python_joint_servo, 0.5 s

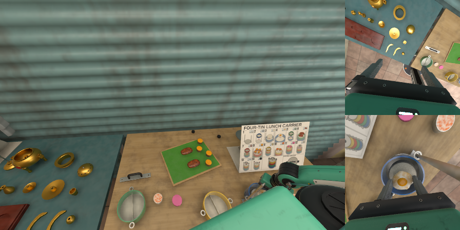R joints 68 107 -124 123 -122 42 93, 193 -534 83, 0 1 -100, -90 -44 0, 56. L joints -27 131 26 100 125 -77 25, 548 403 502, 0 0 -100, 0 -100 0, 110. Torso joints 787. Base. Head -20 40. Camera 133 -30 788, 72 -26 -65, -34 -94 0
right.servo_j([1.179, 1.860, -2.162, 2.153, -2.130, 0.731, 1.622])
right.gripper.move(0.056)
left.servo_j([-0.475, 2.293, 0.457, 1.747, 2.180, -1.351, 0.444])
left.gripper.move(0.110)
torso.move(0.787)
base.move(0.000, 0.000, 0.000)
head.move(-0.348, 0.699)

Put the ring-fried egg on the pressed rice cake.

right.servo_j([1.092, 1.766, -2.170, 2.091, -2.203, 0.637, 1.731])
right.gripper.move(0.050)
left.servo_j([-0.474, 2.292, 0.456, 1.749, 2.179, -1.350, 0.445])
head.move(-0.347, 0.700)
